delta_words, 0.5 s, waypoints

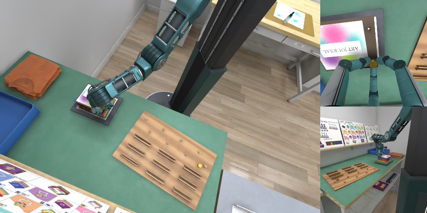R -170 765 347, 0 100 0, 54 0 -84, 16, tips 0 -17 151, 14 8 152, -13 8 151. Base. Camera 863, 14 89 44, 99 -15 0

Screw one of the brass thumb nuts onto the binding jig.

R up 1 ccw 1 open 4t500497500i502502500m498502500 B500500500
